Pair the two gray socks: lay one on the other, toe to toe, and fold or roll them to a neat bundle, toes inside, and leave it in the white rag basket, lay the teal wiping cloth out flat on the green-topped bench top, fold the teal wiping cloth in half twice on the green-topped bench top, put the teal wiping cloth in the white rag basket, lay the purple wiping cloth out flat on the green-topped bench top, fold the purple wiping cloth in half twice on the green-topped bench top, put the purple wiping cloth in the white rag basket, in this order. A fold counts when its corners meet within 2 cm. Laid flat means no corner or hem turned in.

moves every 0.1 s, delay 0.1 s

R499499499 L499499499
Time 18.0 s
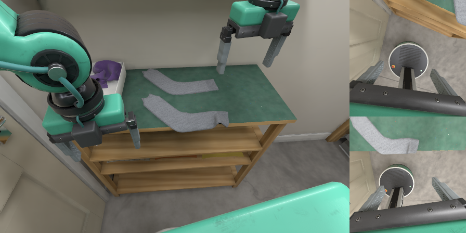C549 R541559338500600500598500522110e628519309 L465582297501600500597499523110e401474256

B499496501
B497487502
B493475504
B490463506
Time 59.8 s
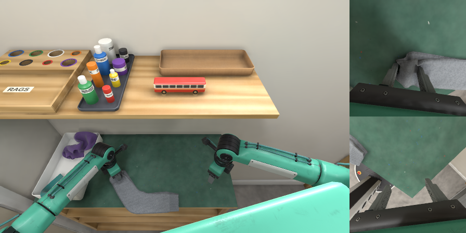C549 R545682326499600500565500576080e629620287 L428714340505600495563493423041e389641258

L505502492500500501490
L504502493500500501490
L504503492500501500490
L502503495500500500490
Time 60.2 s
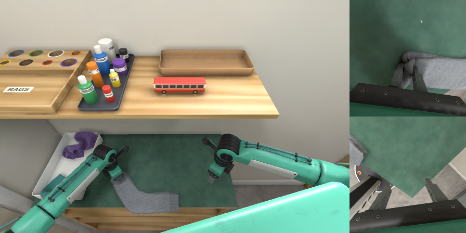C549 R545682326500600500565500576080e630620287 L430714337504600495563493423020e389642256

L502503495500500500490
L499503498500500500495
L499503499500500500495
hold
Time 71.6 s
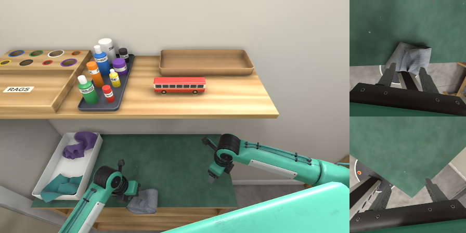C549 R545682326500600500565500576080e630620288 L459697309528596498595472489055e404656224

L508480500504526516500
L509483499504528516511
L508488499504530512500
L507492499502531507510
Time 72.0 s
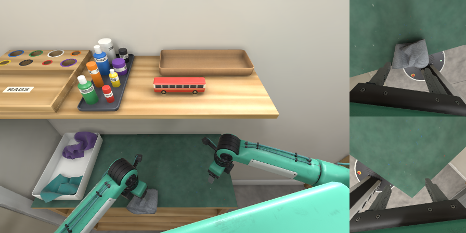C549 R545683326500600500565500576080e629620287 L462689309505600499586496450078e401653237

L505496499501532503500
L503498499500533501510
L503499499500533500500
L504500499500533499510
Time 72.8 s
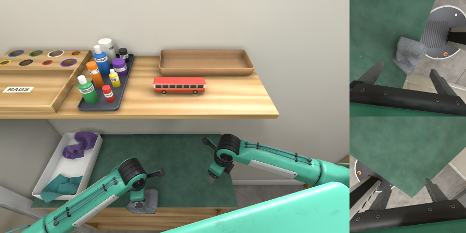C549 R545682326500600500565500576080e630620287 L466687309500600501507501400108e391644254

L501499498500507500500
hold
L499499499
hold
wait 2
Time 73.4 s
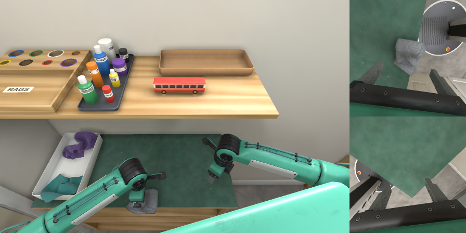C549 R545682326500600500565500576080e630620287 L467687308500600500498500400108e390643256

L500506499499500500500
L501514498
L502524497499500500500
L502532497498500500500
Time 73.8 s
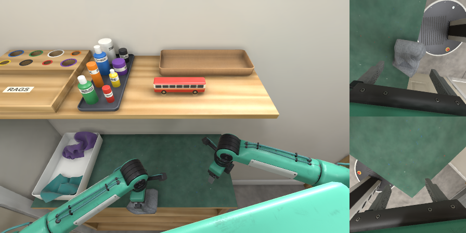C549 R545682326500600500565500576080e630620287 L467692308500600499498499400108e391643255

L501535497
L501534497
L500530498
L499524499500500500500
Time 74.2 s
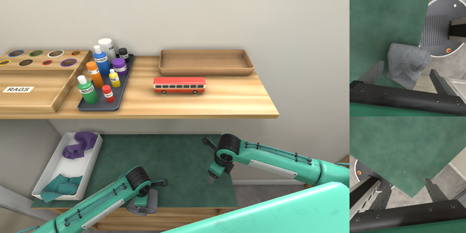C549 R545682326500600500565500576080e629620287 L468709308500600497498497400108e394646253

L499517499
L500511499
L500505499
hold
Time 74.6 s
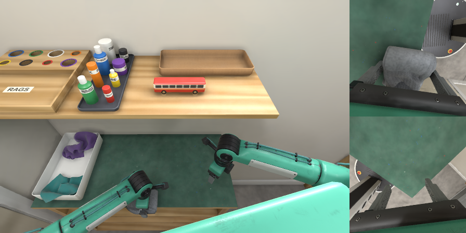C549 R545682326500600500565500576080e630620287 L468714308500600497498497400108e395647252

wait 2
L499500499
L499500499500500500497
hold
L499500499500500500497
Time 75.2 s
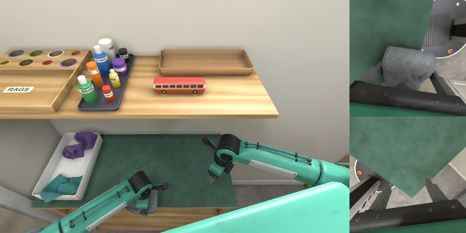C549 R545682326499600500565500576080e629620287 L468714308500600497498497400105e395647252

hold
L500500499500500500497
hold
L500500499500500500497
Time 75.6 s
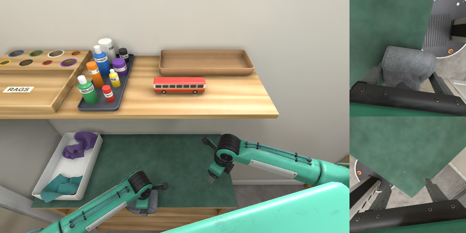C549 R545682326500600500565500576080e629620287 L468714308500600497498497400098e395647252

hold
L500500499499500500497
hold
L499500499500500499497
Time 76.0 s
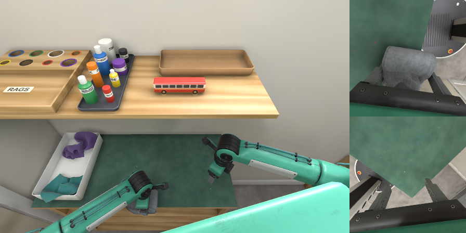C549 R545682326500600500565500576080e630620287 L468714308500600497499497400092e396647252

hold
L499501499500500500497
hold
L500500499500500500497
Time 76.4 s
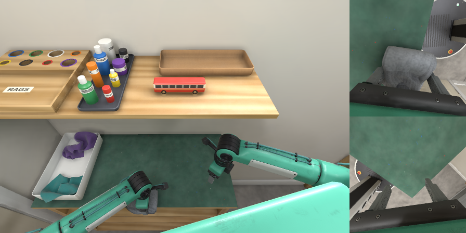C549 R545682326499600500565500576080e629620288 L468714308500600497498497400086e395647252

hold
L500501498499500500497
hold
L500501499500500500497
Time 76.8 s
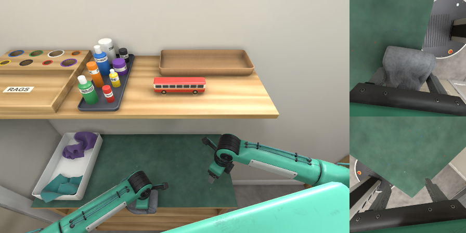C549 R545682326500600500565500576080e630620287 L468714308500600497499497400080e395647252

hold
L499500498499501500497
hold
L500501499500500500497
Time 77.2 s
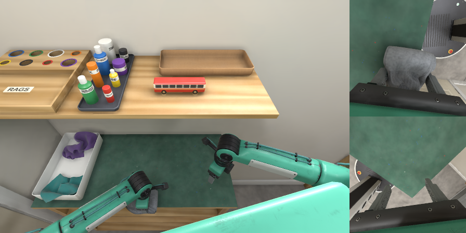C549 R545682326500600500565500576080e629620287 L468714308500600497498497400074e395647252

hold
L500501498499500500497
L500500499499500500500
L500501499500500500497
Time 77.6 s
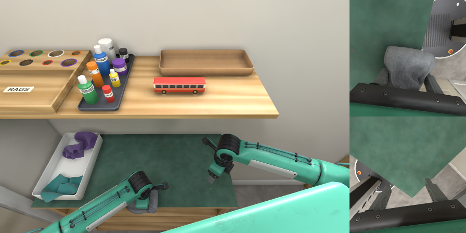C549 R545682326500600500565500576080e630620288 L468714308500600497498497400068e395647252

hold
L499500498499500500497
hold
L500501499500500500497
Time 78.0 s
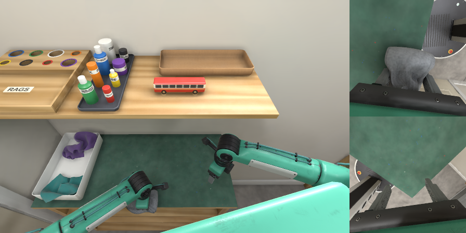C549 R545682326500600500565500576080e629620287 L468714308500600497498497400062e395647252

hold
L500501498500500500497
L500500499
L499500499499500500497
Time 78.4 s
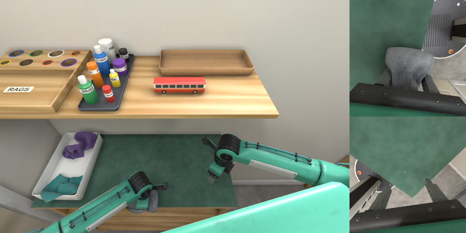C549 R545682326500600500565500576080e630620287 L468715308500600498499498400057e395647252

hold
L499501499500500500497
hold
L500501499500500500497
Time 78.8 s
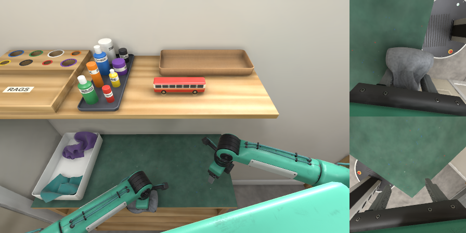C549 R545682326499600500565500576080e629620288 L468715308500600497499497400052e395647252

hold
L500500499499501500497
hold
L499500500500500500497
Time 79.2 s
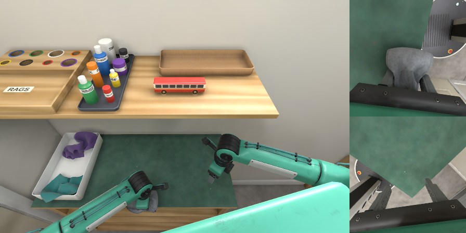C549 R545682326500600500565500576080e630620288 L468715308500600497498497400048e395647252

hold
L499501500500500500497
hold
L500501501501500500497
hold
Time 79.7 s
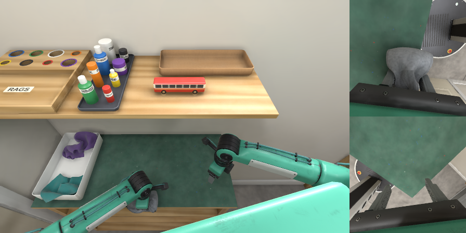C549 R545682327500600500565500576080e629620288 L468715308500600496498496400045e395647252

L499501501500500500497
hold
L499501501501500500497
hold
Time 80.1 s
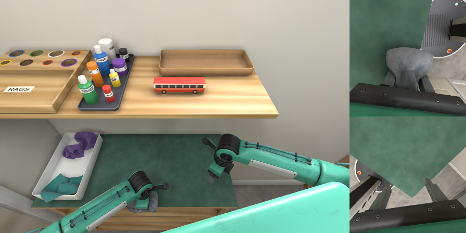C549 R545682327500600500565500576080e629620288 L468714308500600496498496400043e395647252

L499501502501500500497
hold
L500501502501500500497
hold
L499501502501500500497
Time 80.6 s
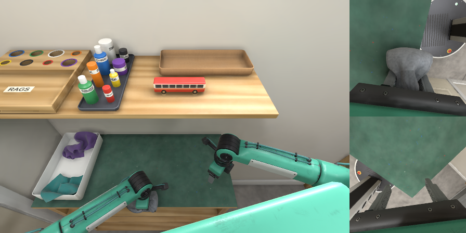C548 R545682327500600500565500576080e629620288 L468715307500600496498496400041e395647252

hold
L499501503501500500497
L499500503
L499497503
L499491504502500500497
L499482505
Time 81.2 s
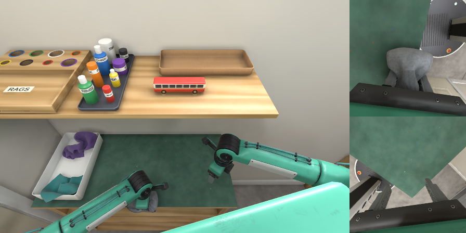C549 R545682327500600500565500576080e629620288 L468713308500600496498496400036e395647253

L498474503501500499497
L490470505
L480470509501500500497
L470470513
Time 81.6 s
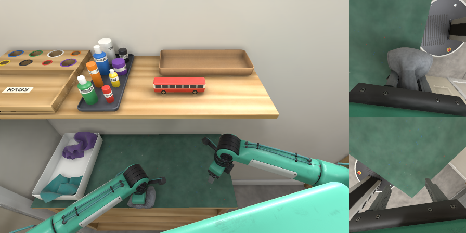C549 R545682326499600500565500576080e629620287 L465702310500600497498497400031e392645254

L463472516501500500497
L460473518502499500500
L459474518502499500497
L457477519
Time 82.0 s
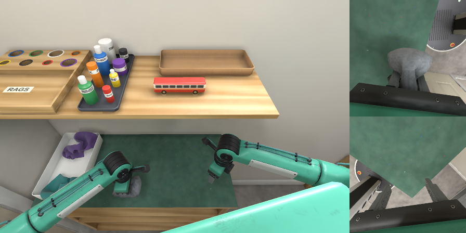C549 R545682326500600500565500576080e630620287 L449690318500600499499499400026e382638255

L456482519501500500497
L455488521
L454494522500500501497
L453496522
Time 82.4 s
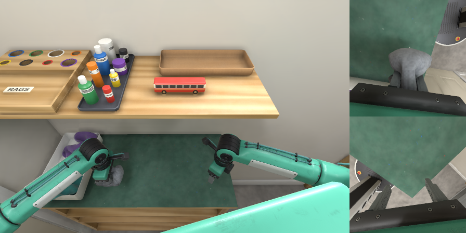C549 R545682326500600500565500576080e630620287 L430684328500600501498501400022e371629255

L453496522500500500497
L453496522
L452497522501500500497
L454498522
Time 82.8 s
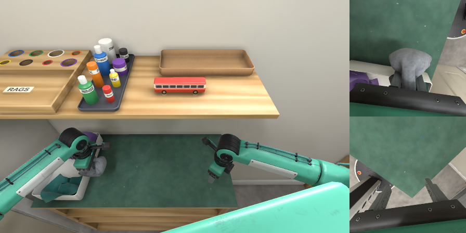C549 R545682326500600500565500576080e630620287 L409682338501600500498500400020e366623255

L455500521500500501497
L457503520
L460506518
L464508516
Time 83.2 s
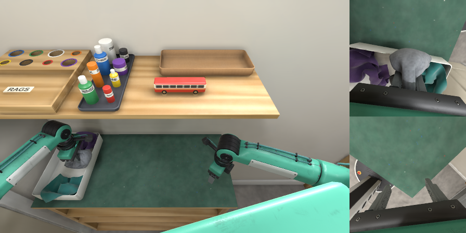C549 R545682326500600500565500576080e630620287 L390684348500600500498500400020e364618258

L467509515
L475507511
L484504507
L492501503
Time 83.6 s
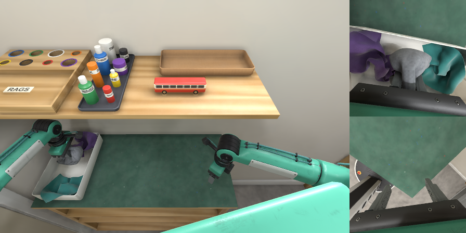C549 R546682326500600500565500576080e630620287 L377687355501600500498500400020e365617262

L498500500
hold
L501499499
hold
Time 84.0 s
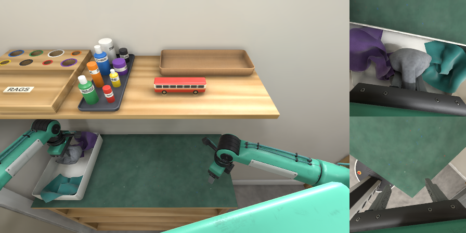C549 R546682326500600500565500576080e630620287 L376688355500600501498501400020e365617263

hold
L501499499
L502498500
hold
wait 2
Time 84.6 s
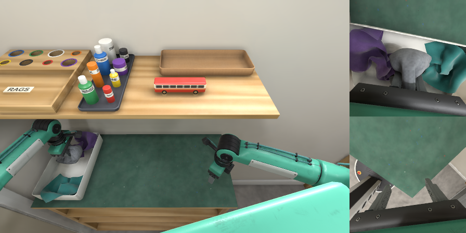C549 R545682326500600500565500576080e630620287 L376688356500600501498501400020e365617263

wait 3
L499506497500497500500
L498513495500494500500
L496523494500491500500
L494530493501488500500
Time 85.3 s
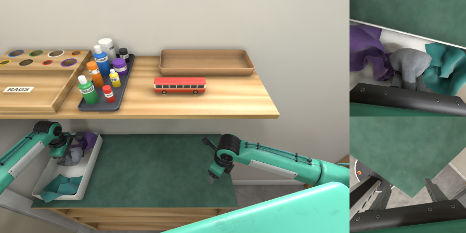C549 R545682326500600500565500576080e630620287 L376692355500600500504500400020e366618263

L496532495501489500500
L497529499500491500500
L498524503500494501497
L499519505500497501500
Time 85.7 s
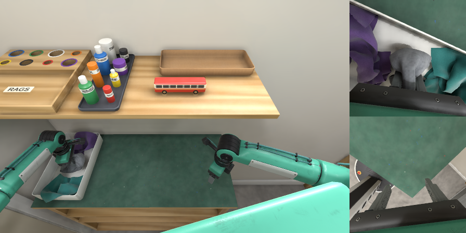C549 R546682326500600500565500576080e630620287 L374706354501600500520500402019e371623264

L499512504500498500500
L500506502501499500540
L500502501501499500540
L500500499500500500540
